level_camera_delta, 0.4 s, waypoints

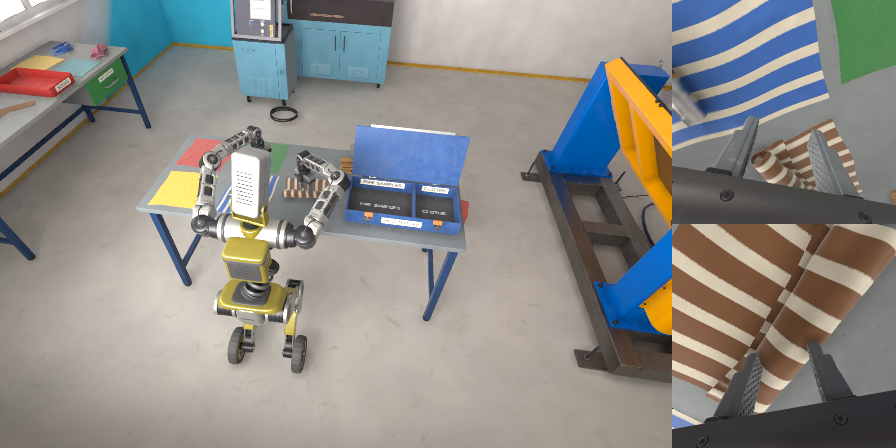R -131 1338 1499, 0 100 0, 72 0 -69, 46. L -351 1263 1595, 17 99 -3, 68 -10 73, 50. Base. Camera 1386, 2 73 68, 100 -2 0

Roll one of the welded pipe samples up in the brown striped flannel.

R502504512500500500499 L500500500 B500500500
